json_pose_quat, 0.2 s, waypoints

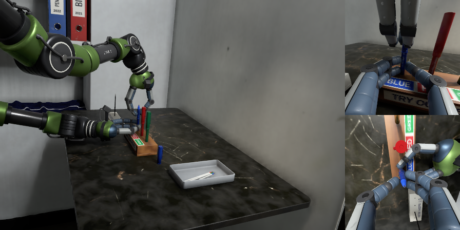R 563 259 869, -7 -4 -100, -99 -12 8, 11, tips 0 -14 145, 12 14 147, -12 13 147. L 556 251 814, 97 26 0, 26 -97 -1, 4, tips 0 12 145, 12 -9 146, -12 -10 146. Base. Camera 347 -709 1161, 33 90 -29, 94 -31 9
{"right": {"position": [0.563, 0.259, 0.869], "rotation": [0.039, 0.748, -0.663, -0.013], "gripper": 0.011, "thumb": [0.000, -0.014, 0.145], "index": [0.012, 0.014, 0.147], "middle": [-0.012, 0.013, 0.147]}, "left": {"position": [0.556, 0.251, 0.814], "rotation": [0.095, -0.702, -0.088, -0.701], "gripper": 0.004, "thumb": [0.000, 0.012, 0.145], "index": [0.012, -0.009, 0.146], "middle": [-0.012, -0.010, 0.146]}, "base": [0.000, 0.000, 0.000]}

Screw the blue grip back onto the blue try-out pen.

{"right": {"position": [0.562, 0.257, 0.872], "rotation": [0.028, 0.750, -0.661, -0.014], "thumb": [0.000, -0.014, 0.146], "index": [0.012, 0.014, 0.146]}, "left": {"position": [0.556, 0.252, 0.809], "rotation": [0.096, -0.701, -0.096, -0.700], "gripper": 0.000, "thumb": [0.000, -0.001, 0.139], "index": [0.012, 0.004, 0.141], "middle": [-0.012, 0.003, 0.141]}, "base": [0.000, -0.001, 0.000]}
